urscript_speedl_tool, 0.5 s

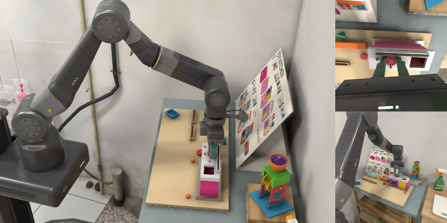R 147 969 1130, 0 100 0, 3 0 -100, 26. Base. Camera 1090, 0 58 81, 100 0 0

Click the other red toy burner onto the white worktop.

speedl(in_tool([-0.001, 0.000, -0.011, 0.00, 0.01, 0.00]), a=5)
rq_move(160)
set_base([0.000, 0.000, 0.000])
